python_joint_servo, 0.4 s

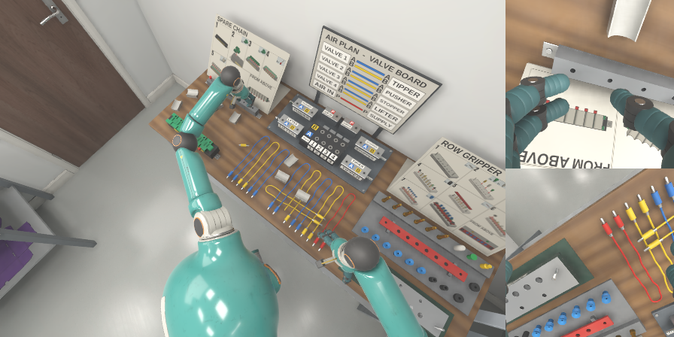R joints 126 39 -55 103 112 -108 8, 372 10 1088, 0 0 -100, 0 100 0, 126, tips 0 -75 146, 12 74 147, -12 74 147. L joints -13 84 61 78 -105 99 112, 328 740 983, 20 20 -96, -71 71 0, 34, tips 0 26 145, 12 -24 146, -12 -25 147. Torso joints 406. Base. Camera 171 65 1905, 8 36 -93, 93 -35 -6
right.servo_j([2.202, 0.683, -0.968, 1.795, 1.958, -1.891, 0.144])
right.gripper.move(0.126)
right.move_thumb(0.000, -0.075, 0.146)
right.move_index(0.012, 0.074, 0.147)
right.move_middle(-0.012, 0.074, 0.147)
left.servo_j([-0.220, 1.467, 1.060, 1.353, -1.837, 1.721, 1.946])
left.gripper.move(0.034)
left.move_thumb(0.000, 0.026, 0.145)
left.move_index(0.012, -0.024, 0.146)
left.move_middle(-0.012, -0.025, 0.147)
torso.move(0.406)
base.move(0.000, 0.000, 0.000)

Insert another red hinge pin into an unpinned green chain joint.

right.servo_j([2.202, 0.682, -0.969, 1.793, 1.957, -1.891, 0.144])
left.servo_j([-0.220, 1.467, 1.059, 1.351, -1.836, 1.720, 1.944])
left.move_thumb(0.000, 0.026, 0.146)
left.move_index(0.012, -0.024, 0.147)
base.move(-0.021, 0.033, 0.000)
